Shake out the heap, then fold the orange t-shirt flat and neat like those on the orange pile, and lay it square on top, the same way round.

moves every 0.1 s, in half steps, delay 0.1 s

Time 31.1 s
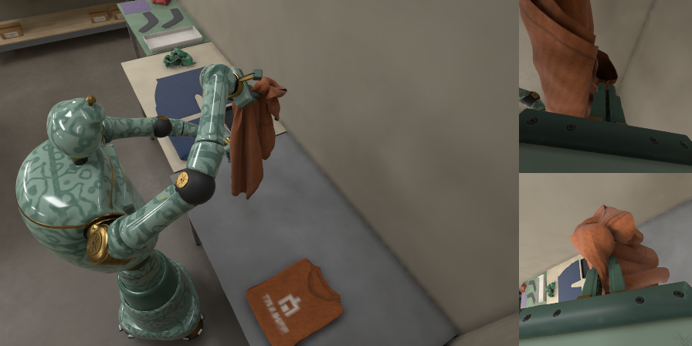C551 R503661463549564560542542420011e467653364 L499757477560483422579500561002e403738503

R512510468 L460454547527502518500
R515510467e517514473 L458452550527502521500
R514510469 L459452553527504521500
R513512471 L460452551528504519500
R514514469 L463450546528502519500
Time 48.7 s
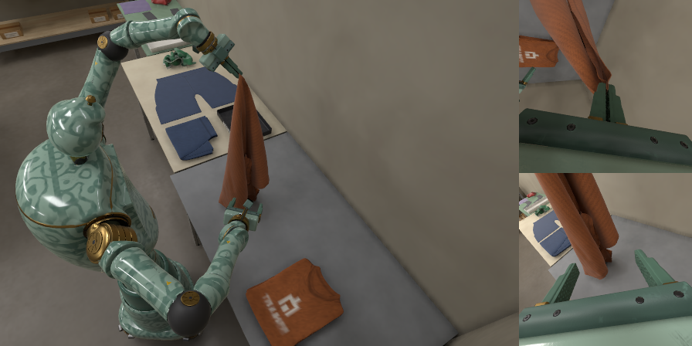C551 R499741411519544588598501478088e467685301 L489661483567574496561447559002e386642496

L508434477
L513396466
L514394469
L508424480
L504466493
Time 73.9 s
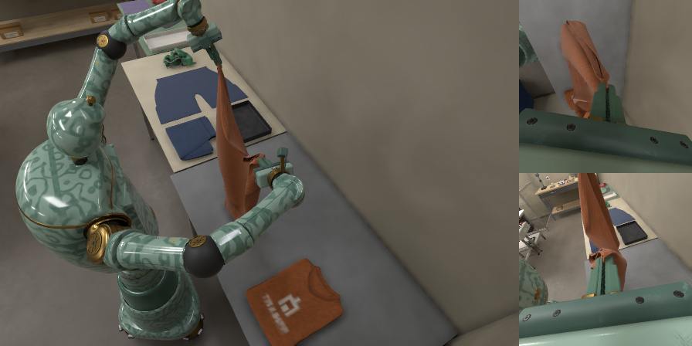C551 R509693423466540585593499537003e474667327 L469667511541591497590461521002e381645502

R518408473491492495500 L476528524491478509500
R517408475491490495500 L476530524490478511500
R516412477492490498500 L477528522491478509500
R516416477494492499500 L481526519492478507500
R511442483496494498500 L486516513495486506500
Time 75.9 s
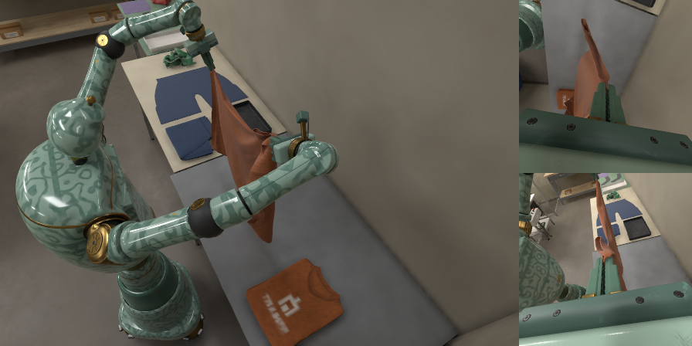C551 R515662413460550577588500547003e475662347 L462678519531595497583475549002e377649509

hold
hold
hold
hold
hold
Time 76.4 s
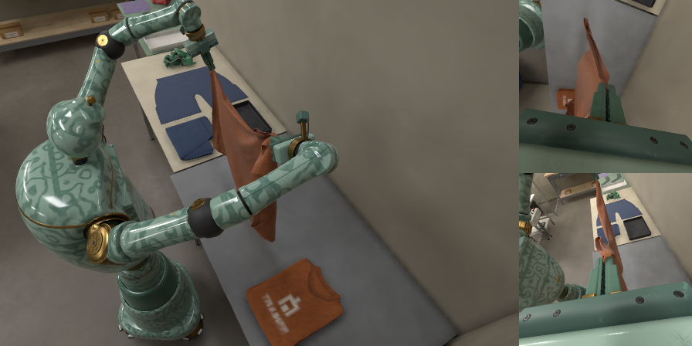C551 R515662413460550577588500547003e475662347 L462678519531595497583475549002e377649509

hold
hold
hold
hold
hold
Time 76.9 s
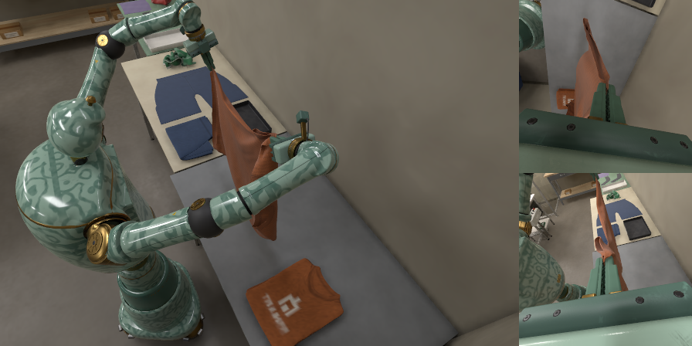C551 R515662413460550577588500547003e475662347 L462678519531595497583475549002e377649509

hold
hold
hold
hold
hold
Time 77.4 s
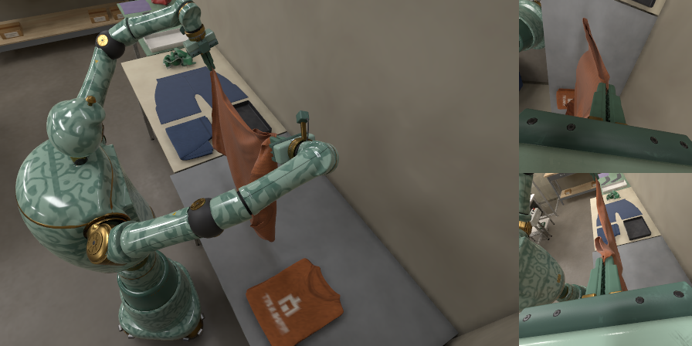C551 R515662413460550577588500547003e475662347 L462678519531595497583475549002e377649509

hold
hold
hold
hold
hold
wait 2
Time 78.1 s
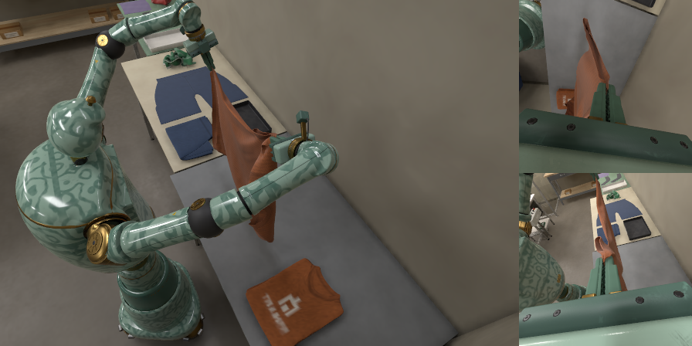C551 R515662413460550577588500547003e475662347 L462678519531595497583475549002e377649509

hold
hold
hold
hold
hold
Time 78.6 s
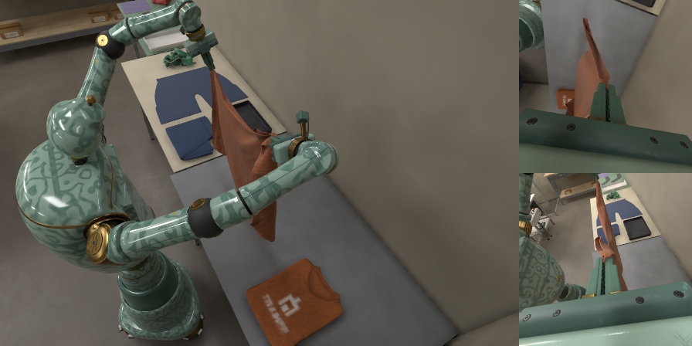C551 R515662413460550577588500547003e475662347 L462678519531595497583475549002e377649509

hold
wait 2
R497508501498500499500 L493476510493500492500
R497518501496500498500 L488452519485498485500
R495522502495500497500 L486444522482498482500
R495522502 L488444523482498482500
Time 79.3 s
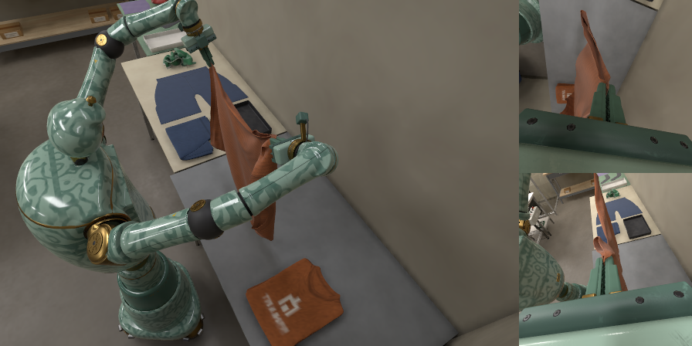C551 R515664414460551576588500547003e475661346 L461673521536593492582473551002e376649509

R497522501496500498500 L488444523484498483500
R500522500495500497500 L490448520485498485500
R498512499 L494468511489498490500
R497502501 L498490504
hold
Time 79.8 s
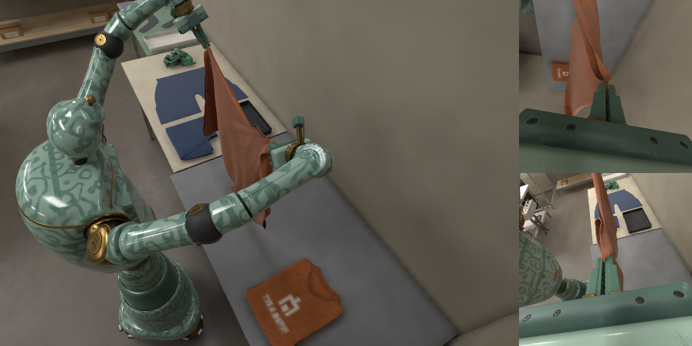C551 R515670414461555574589500547003e474661343 L458660527548585480577469556002e376650510

hold
hold
hold
L498498499
L499498497
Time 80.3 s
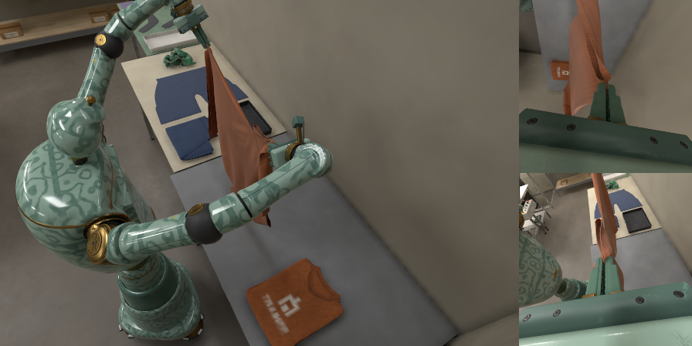C551 R515670415461555574589500546003e474661343 L458660527549585480577469557002e376650510

hold
hold
hold
hold
R480536487e489490452 L480538492
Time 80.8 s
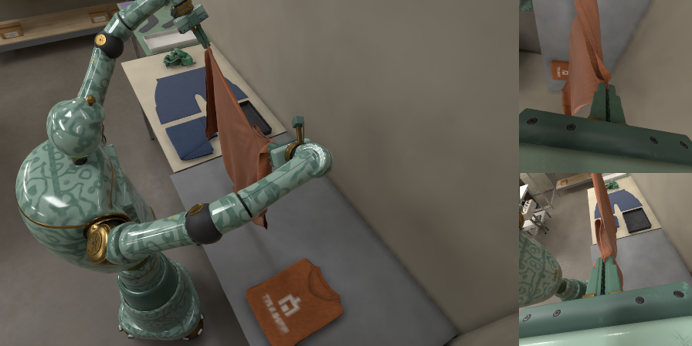C551 R515670415461555574589500546003e474661343 L459659527549585480577469557002e376650510

R460574477 L460576481
R449588473 L449586476
R466552482 L466550482
R508484502 L505482503
R541432517 L537430519
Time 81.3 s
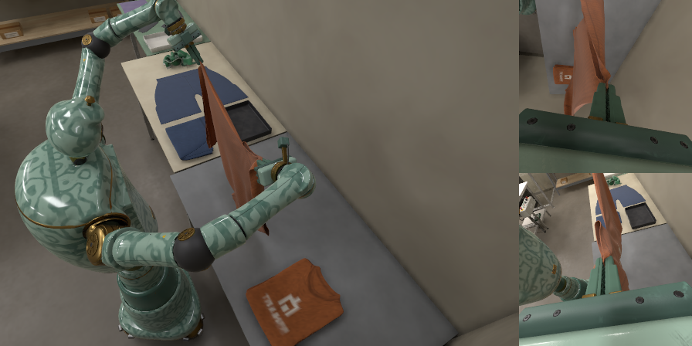C551 R507684411461555574589500546003e471661327 L450674523549585481576469557002e359657520

R548420525 L547420522
R515474510 L517474507
R472544488 L475542487
R449576473 L448576478501500498500e410538548
R456562477 L456562480
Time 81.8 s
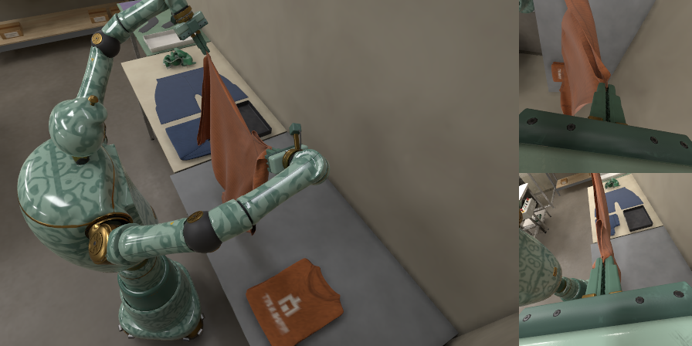C551 R512677413461555574588501547003e472660334 L456667525548585481577470557002e367653516

R497500496 L498498499
R538440518 L535438518
R552418525 L549418523
R533436519 L535436516
R507470508
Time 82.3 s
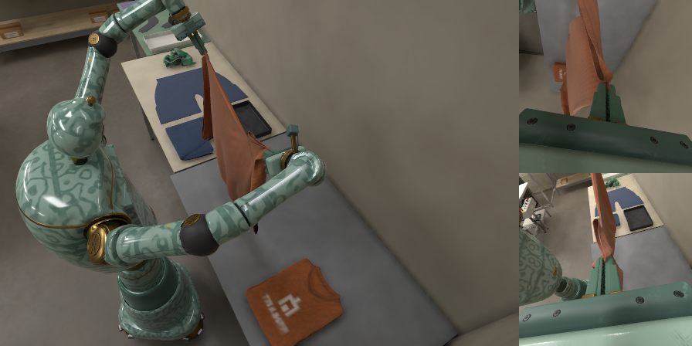C551 R514673413461555574588500547003e473660338 L457663526548585480577470556002e371651513

L495490497
hold
hold
hold
hold
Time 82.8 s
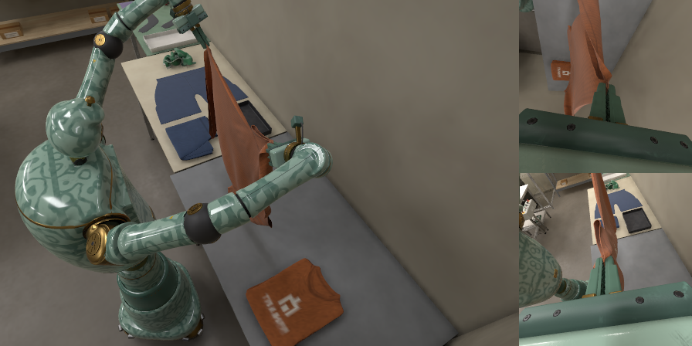C551 R514669414461555574589500546003e474661343 L458659526548585481577469556002e376650510

hold
L496498500
R497498496
R499498497
hold
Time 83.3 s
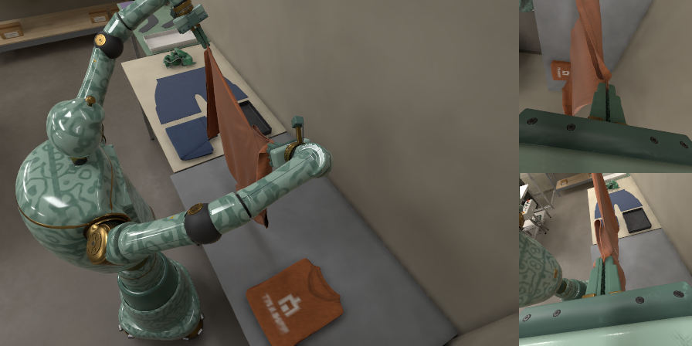C551 R514670414461555574589500546003e474661343 L458659527548585481577469556002e376650510

L498498499
hold
hold
hold
hold
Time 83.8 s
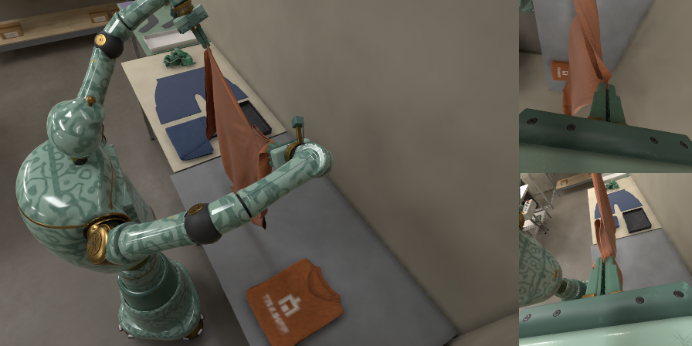C551 R515669414461555574589500547003e474661343 L458659527548585481577469556002e376650510

hold
hold
hold
hold
hold
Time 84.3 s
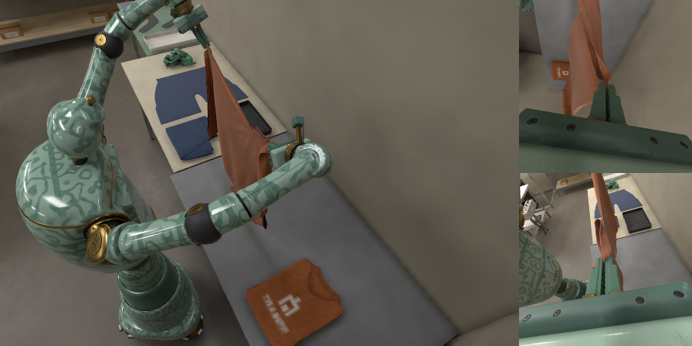C551 R515670414461555574589500547003e474661343 L458659527548585481577469556002e376650510

hold
hold
hold
hold
hold
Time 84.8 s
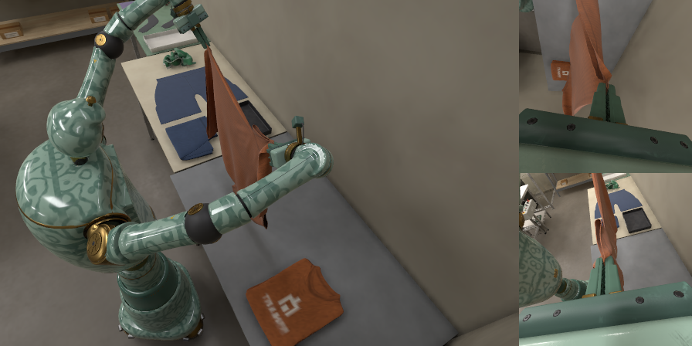C551 R515670414461555574589500547003e474661343 L458659527548585481577469556002e376650510

hold
hold
hold
hold
hold
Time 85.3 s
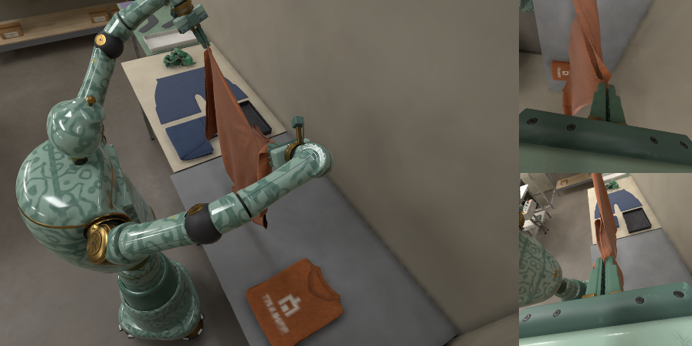C551 R515670414461555574589500547003e474661343 L458659527548585481577469556002e376650510

hold
hold
hold
hold
hold
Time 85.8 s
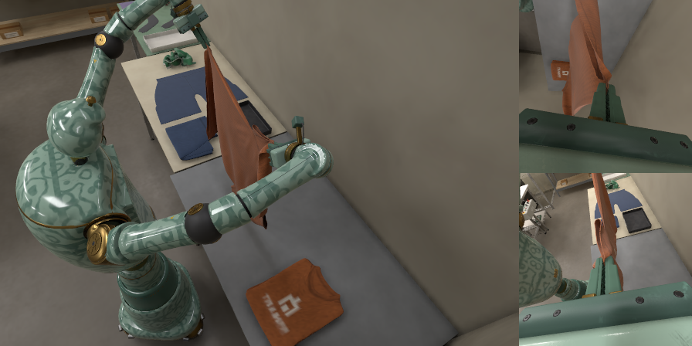C551 R515670414461555574589500547003e474661343 L458659527548585481577469556002e376650510

hold
hold
hold
hold
B498500500
B491502500
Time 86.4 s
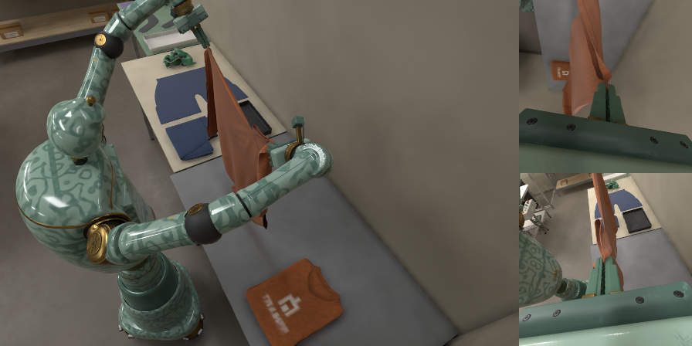C551 R515670414461555574589500547003e474661343 L458659527548585481577469556002e376650510

B480504500
B468505501
B459507501
B451509501
B444510501
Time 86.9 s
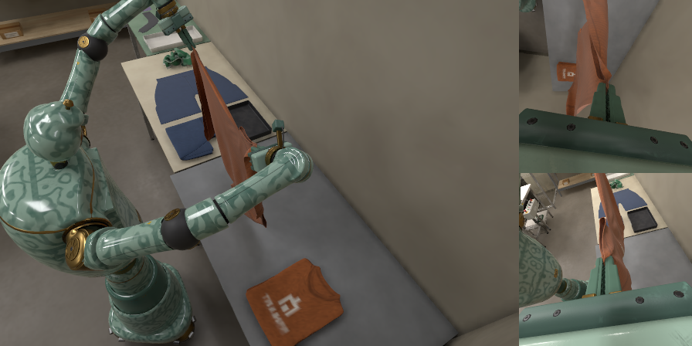C551 R499670410461555574588500547003e461661339 L443659522548585481577469557002e363650506

B439511501
B437511502
B436511502
B438511501
B442510501
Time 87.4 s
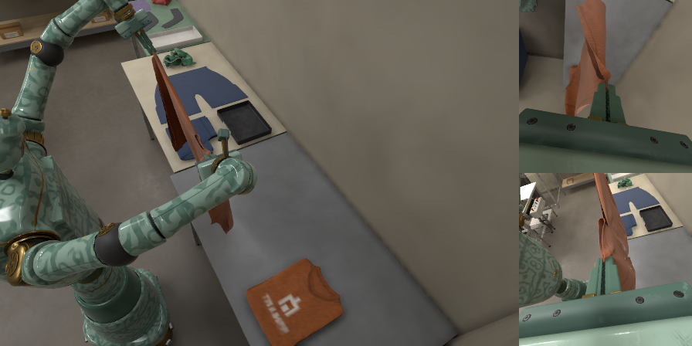C551 R466669400460555574588500547003e429661330 L409659512549585481576469557002e330650496

B449509501
B457508501
B466506501
B476504500
B488502500
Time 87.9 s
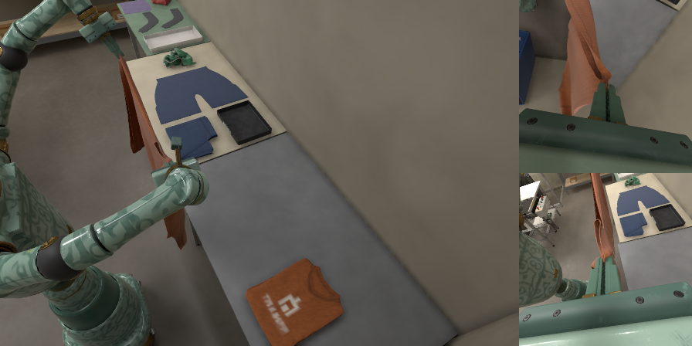C551 R442669393460555574588500547003e404661322 L384659505549585481576469557002e304650488

hold
hold
hold
hold
hold
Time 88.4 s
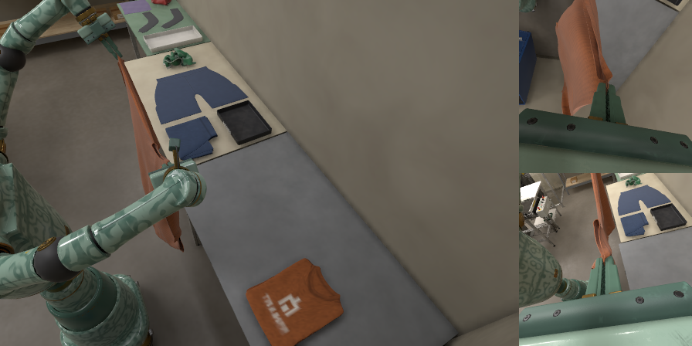C551 R442670393460555573588501548003e401661321 L384660505548585481576470557002e301650487

hold
hold
hold
hold
hold
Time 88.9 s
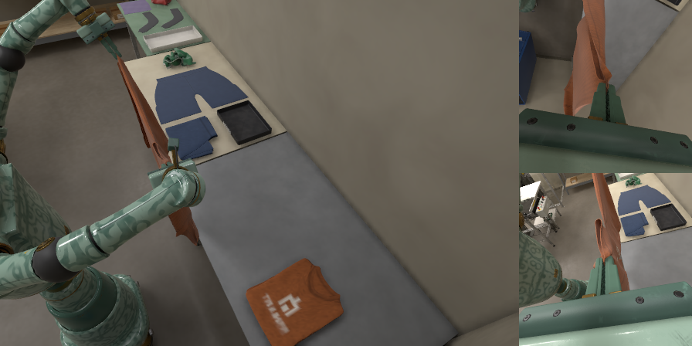C551 R441670393460555573588500547003e401661321 L384660505548585481576469557002e301650487

hold
hold
hold
R495510488499498502500 L495518488502502513500
R489520478497496505500 L488536476506506526500
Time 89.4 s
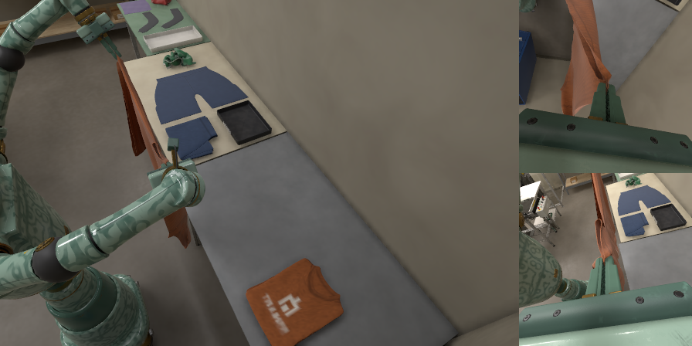C551 R441670393460555573588500548003e401661321 L383660504548586481577470557002e301650487

R490522472497494505500 L486544470508508532500
R493522471497494505500 L488544471506508531500e521502491
R491526475497494505500 L488546476506506531500e522504493
R489528478497494505500 L487548477506506531500e523506494
R491536479497496505500 L491552479506506528500e520512497
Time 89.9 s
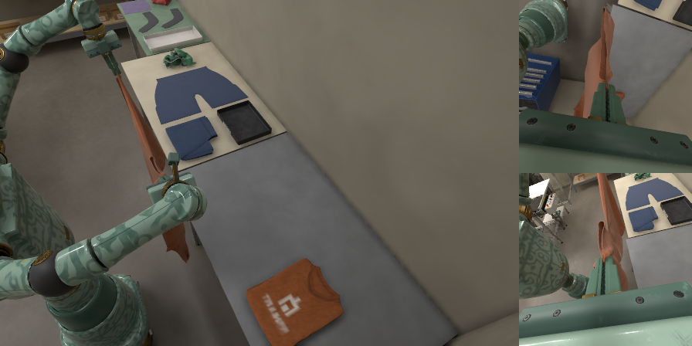C551 R439677386454555570585506552003e402662315 L380673497520597485586490550002e306649484

R494548481497496505500 L492560480504506522500
R498562483 L497570485504504514500
R499572488 L500578491502502505500
R499582493 L501586494
R503588495 L503588495
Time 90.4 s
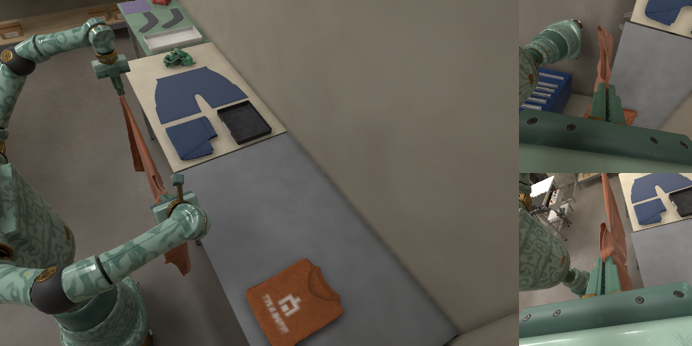C551 R438693382451554568584509554003e403667308 L380692493506599488589500546002e307654488

R504590493 L505590496
R505590491 L506590494
R505590491 L506590494
R504588493e510532498 L505588496
R502590492e512530504 L503590495
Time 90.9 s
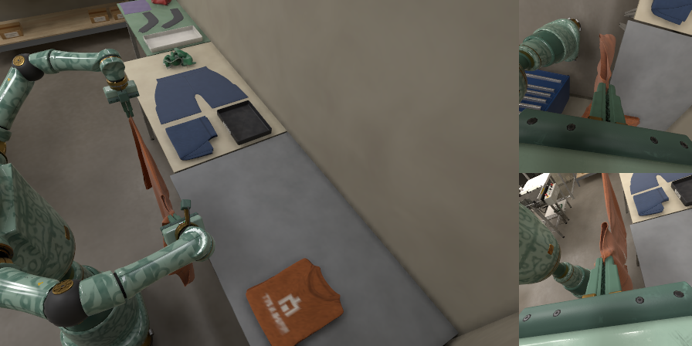C551 R440719380451554568584509554003e406677304 L381717491506599488588501547002e305666497

R501590494 L503590495
R503590495 L505590496
R504582493 L505582496
R503550495 L502550496
hold
